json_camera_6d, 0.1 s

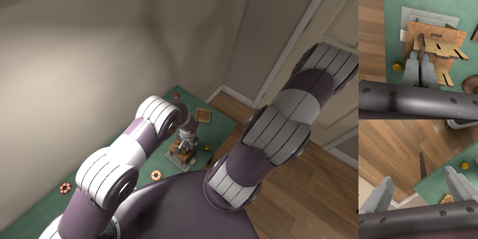R 379 65 786, 0 54 84, -94 28 -18, 94. L 39 137 860, 1 54 84, -75 -55 36, 7. Base. Camera 1748, 0 -54 -84
{"right": {"position": [0.379, 0.065, 0.786], "rotation": [0.338, 0.792, -0.508, -0.941, 0.285, -0.182], "gripper": 0.094}, "left": {"position": [0.039, 0.137, 0.860], "rotation": [-0.663, 0.637, -0.395, -0.749, -0.555, 0.363], "gripper": 0.007}, "base": [0.000, 0.000, 0.000]}

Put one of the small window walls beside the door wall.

{"right": {"position": [0.379, 0.065, 0.786], "rotation": [0.338, 0.793, -0.508, -0.941, 0.285, -0.181], "gripper": 0.094}, "left": {"position": [0.038, 0.138, 0.862], "rotation": [-0.663, 0.636, -0.395, -0.749, -0.555, 0.363], "gripper": 0.000}, "base": [0.000, 0.000, 0.000]}
